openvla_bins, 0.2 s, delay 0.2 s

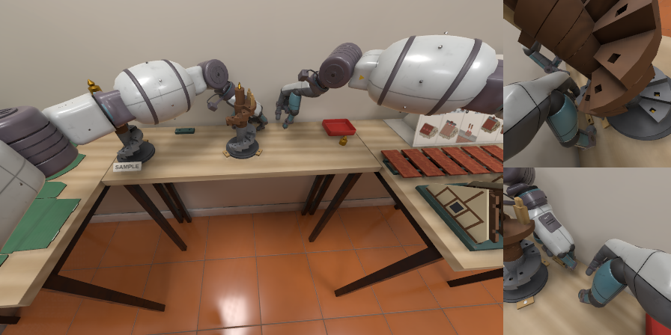R 116 -181 658, -25 72 65, -32 -70 64, 22, tips 21 28 153, 23 88 155, 9 54 93. L -10 -160 723, -1 51 86, -100 5 -4, 38, tips 22 -18 144, 22 -98 145, 9 -54 93. Base. Camera 433, 0 -68 -73

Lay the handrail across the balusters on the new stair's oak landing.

128 128 128 128 128 128 48 128 128 128 128 128 128 128 128 128 128 128 129 128 127 127 63 128 128 130 128 129 129 128 128 128 128 128 128
